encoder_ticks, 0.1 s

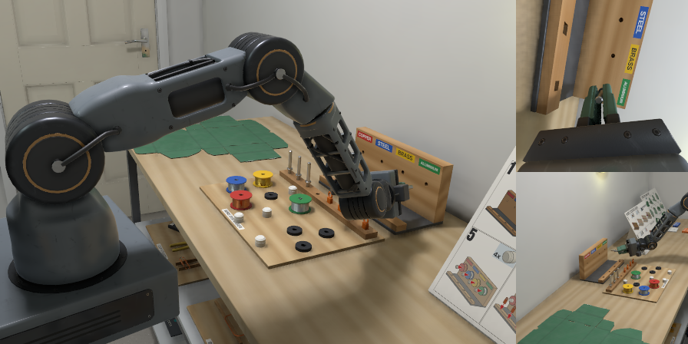R joints 8 67 79 142 49 -87, 746 -13 896, 92 33 -21, 9 35 93, 8. Torso joints 541. Base. Camera -59 -633 1314, 53 76 -37, 82 -57 2
2144,2808,2951,3665,2605,1057,8,541,0,0,2048

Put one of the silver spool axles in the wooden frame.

2144,2828,2921,3681,2611,1033,0,541,0,0,2048
